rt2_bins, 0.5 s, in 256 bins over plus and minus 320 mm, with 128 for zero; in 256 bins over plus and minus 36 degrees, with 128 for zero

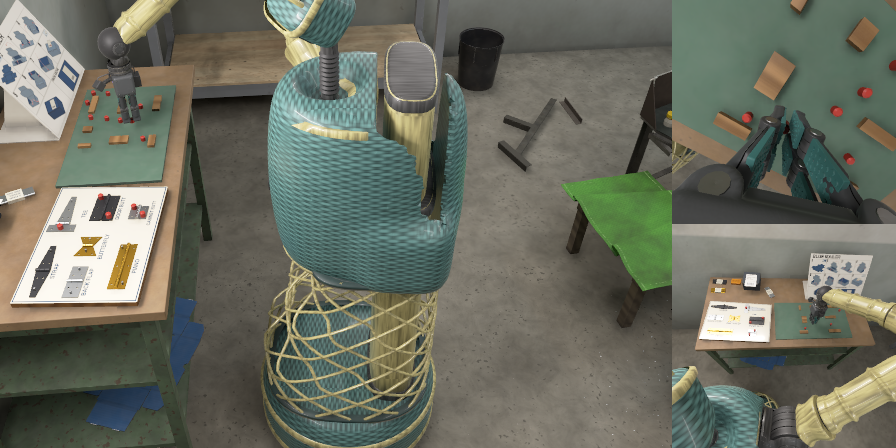R 666 -361 72, 0 0 -100, 42 -91 0, 8. Base. Camera -40 1354 1208, 4 -74 -67, -100 -5 0

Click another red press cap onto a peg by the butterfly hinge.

0 125 181 130 128 128 128 244 128 128 128
